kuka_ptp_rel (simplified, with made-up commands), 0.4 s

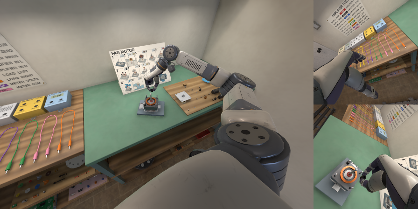R joints 60 66 -49 98 101 -74 -34, 533 -315 137, -1 0 -100, 51 86 0, 1, tips 16 34 124, 17 56 125, 6 45 63, -10 42 56, -22 42 51. L joints 89 96 -51 126 94 -89 31, 381 400 304, 0 0 -100, -100 0 0, 96, tips 15 12 123, 21 -106 124, 4 -106 125, -13 -107 122, -28 -104 102. Torso joints 618. Base. Camera 115 -47 530, 55 -40 -73, -59 -81 0

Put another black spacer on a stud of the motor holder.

R: PTP_REL {A1 0.40, A2 -5.04, A3 -1.08, A4 -3.61, A5 -1.51, A6 -0.72, A7 -3.02}
R: GRIP(0.0)
L: PTP_REL {A1 -0.02, A2 -0.07, A3 -0.01, A4 -0.03, A5 -0.04, A6 -0.01, A7 0.02}
